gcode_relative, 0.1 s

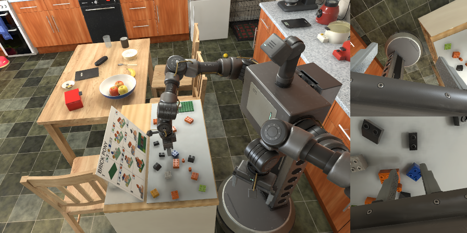R 558 -102 73, 0 0 -100, -12 -99 0, 41. L 351 340 302, 0 0 -100, 64 -77 0, 110. Base. Camera 649 686 1078, -13 -71 -69, -96 26 -8

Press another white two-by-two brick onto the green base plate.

T1 G91 G1 X7.3 Y20.9 Z-0.4
